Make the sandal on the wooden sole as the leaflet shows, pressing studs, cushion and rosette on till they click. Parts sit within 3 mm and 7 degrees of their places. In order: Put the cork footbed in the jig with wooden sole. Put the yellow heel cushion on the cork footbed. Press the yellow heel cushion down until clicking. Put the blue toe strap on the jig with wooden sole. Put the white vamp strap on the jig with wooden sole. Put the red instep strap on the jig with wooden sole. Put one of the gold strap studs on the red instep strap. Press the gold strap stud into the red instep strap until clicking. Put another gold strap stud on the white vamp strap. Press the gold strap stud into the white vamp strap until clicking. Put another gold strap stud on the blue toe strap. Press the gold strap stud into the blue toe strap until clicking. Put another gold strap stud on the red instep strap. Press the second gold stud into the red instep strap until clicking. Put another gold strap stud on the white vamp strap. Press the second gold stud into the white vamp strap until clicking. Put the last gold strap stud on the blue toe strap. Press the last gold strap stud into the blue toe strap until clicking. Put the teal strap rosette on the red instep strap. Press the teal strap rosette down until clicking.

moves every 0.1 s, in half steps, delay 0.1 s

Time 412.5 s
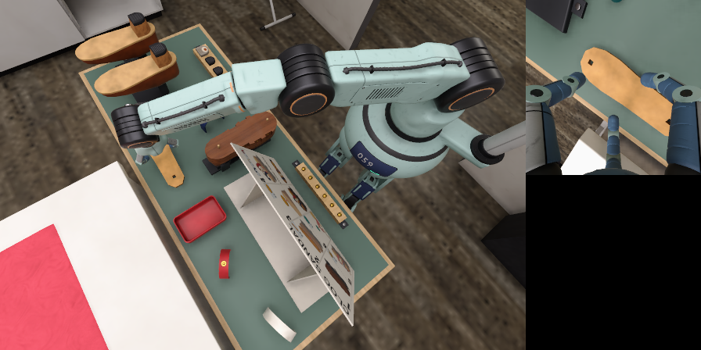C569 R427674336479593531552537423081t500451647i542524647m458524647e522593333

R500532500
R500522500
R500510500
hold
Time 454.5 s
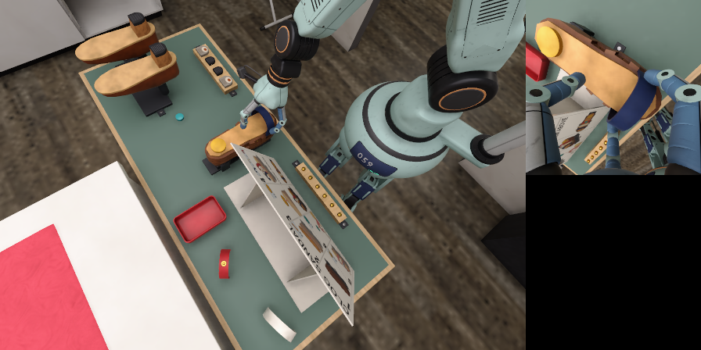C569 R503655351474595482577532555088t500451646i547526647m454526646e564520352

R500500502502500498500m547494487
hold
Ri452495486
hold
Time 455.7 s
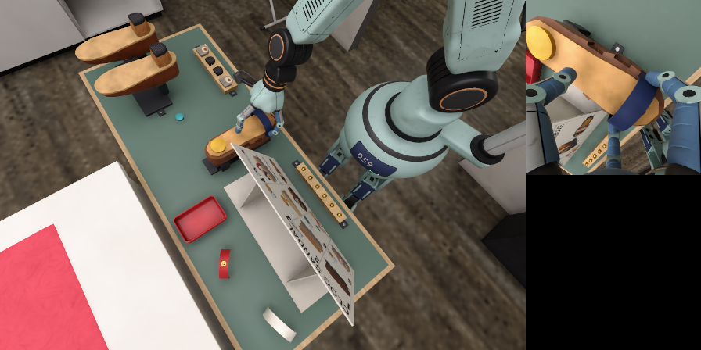C569 R502657351474595483578531555103t500433647i547530648m453530648e561522352

Rt500497500i476509499m524508499
Ri479509498m522508499
Ri481510498m519509499
Ri484511498m517509499
Ri487512498m514510499
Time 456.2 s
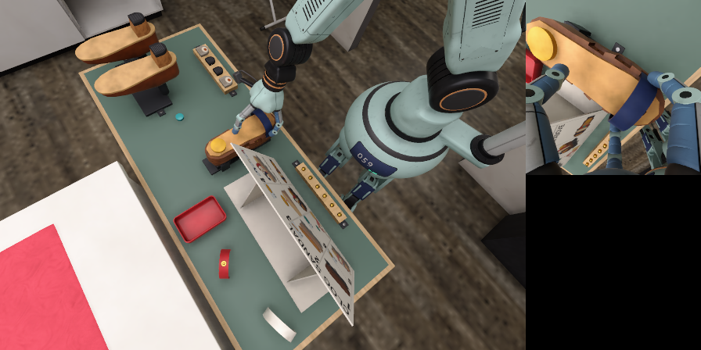C569 R502657351475595483578530555108t500430647i547533649m452533649e561522352

Ri489512498m512510499
Ri492509498m510511498
Ri495507498m507508498
Ri497506499m505507498
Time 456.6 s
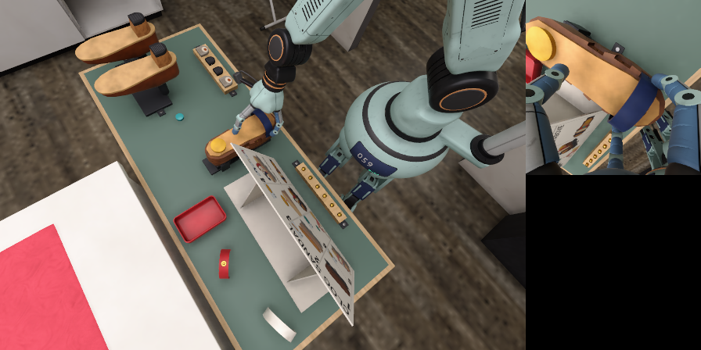C569 R502658351475595483578531555113t500430647i547539648m452538649e561522352

Ri499505499m502505498
Ri501503500m500505499
R502500502i503500500m498502499
Ri505498500m496500500
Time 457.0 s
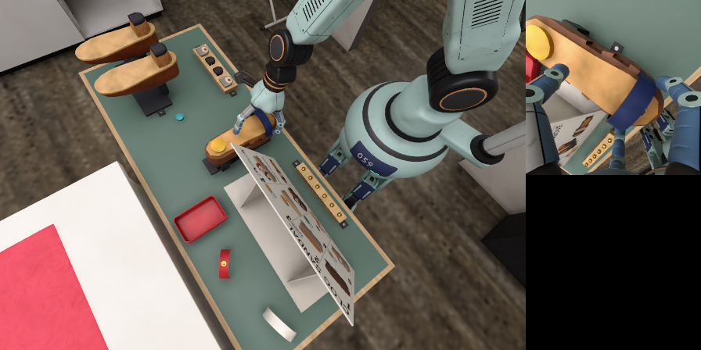C569 R503658351475595483578531555118t500430647i549544647m451543647e561522352

Ri509493500m493497500
Ri509495499m492496500
Ri508494499m492494500
hold
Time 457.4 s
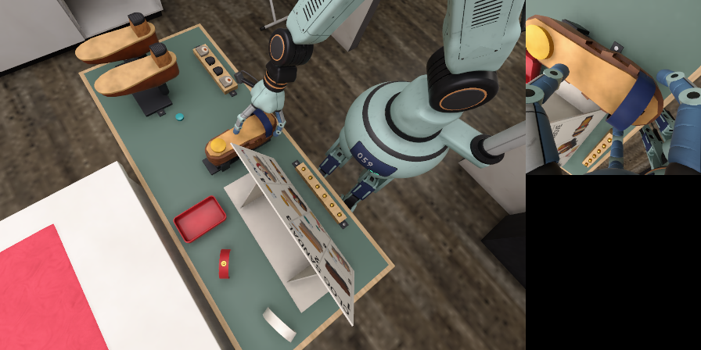C569 R503658351475595483578531555123t500430647i558538647m444539647e561522352

hold
Rm498499500
hold
hold
R500474500
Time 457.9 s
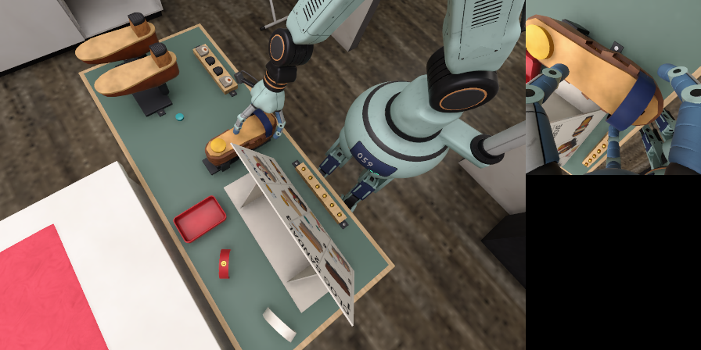C569 R503658351475595483578530555125t500430647i561535646m439535647e561522352

R500448498500498500500t500505500i495497500m503498500
R493444491502490500500
R483454480502478500500
R460472457502450502500i495497501m503498501
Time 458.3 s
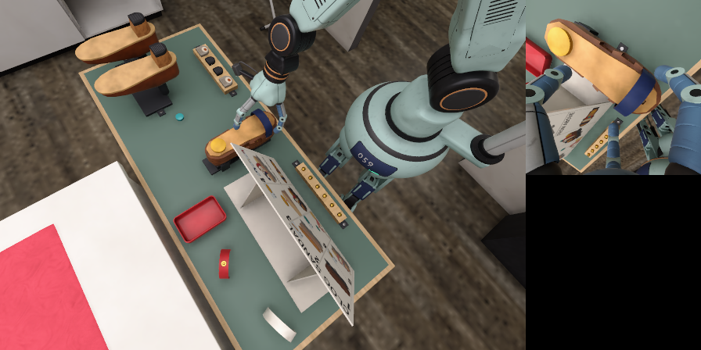C569 R501647349476595482573530562117t500434647i557533646m442534647e568518350

R441490433503422504500t500514501i479488501m520488501
R429498421503408504500t500503501i494496501m506497501
R426500417503406504500t500515500i482490499m520489499
R428500415503406504500t500493499i512507499m490505498
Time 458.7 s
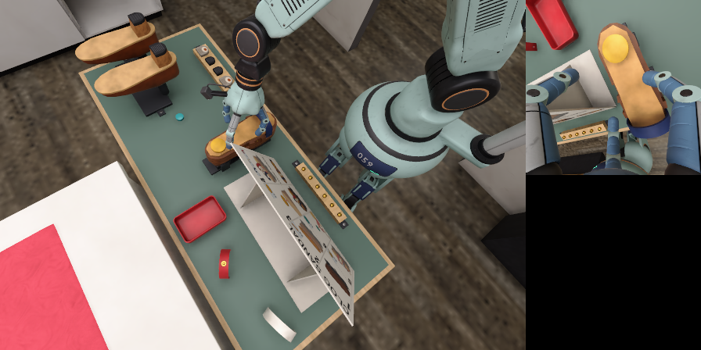C569 R487645332489596473519529594092t500443648i544525648m454527648e557525346

R430500414503404504500
R442500413501406504500
R460502409501404504500
R488504407503406504500
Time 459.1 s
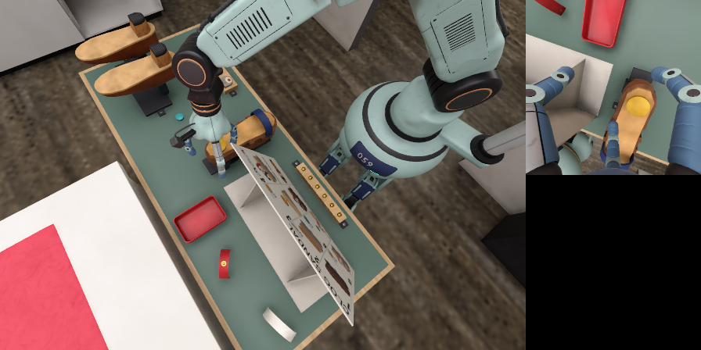C569 R475646313508596474451527583113t500436647i555532647m444532647e544539338

R511506404503406504500
R535508400502404502500
R553510400502404502500
R561512399502406502500
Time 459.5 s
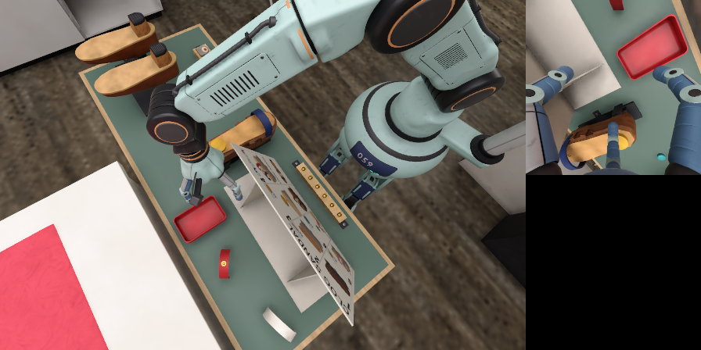C569 R483648291521597487407524529114t500435647i556532647m444532646e543545324

R561510399504408501500
R563510397504414499500
R565512397504420499500
R567512394502434500500
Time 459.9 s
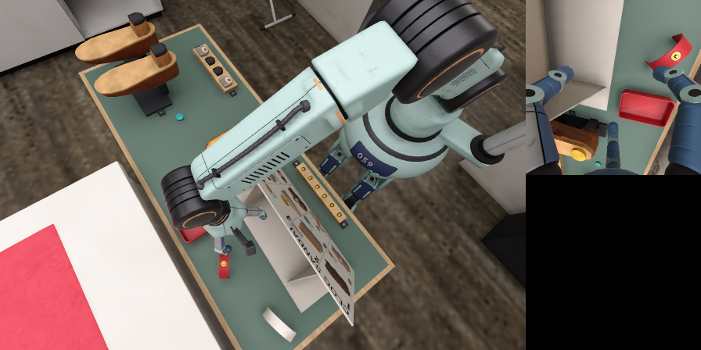C569 R497650269523597506409523465114t500435647i556532647m444532646e548549307

R567510396502448500500
R567510396502460500500
R567510394502472500500
R569512394502476500500
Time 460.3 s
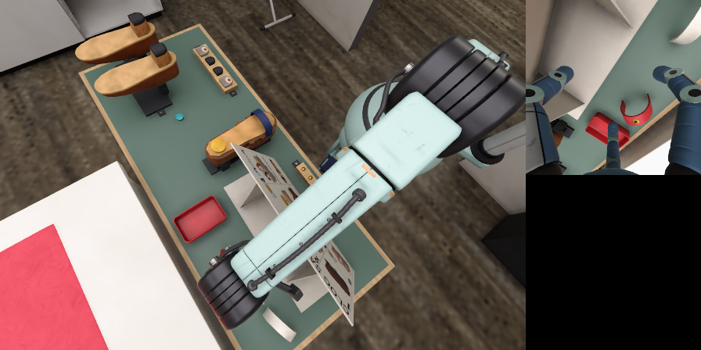C569 R511652246519597515425524439114t500435647i556532647m444532646e556555293

R567512394502476500500
R563514397502478500500
R557518410500482500500
R537528443500488498500
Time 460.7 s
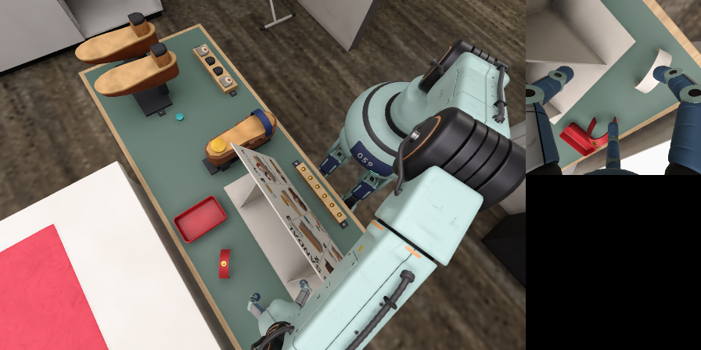C569 R525655224516597520436526427114t500435647i556532647m444532646e563567280

R519534473500494498500
R505524493
R500506498498500500500
R498500500
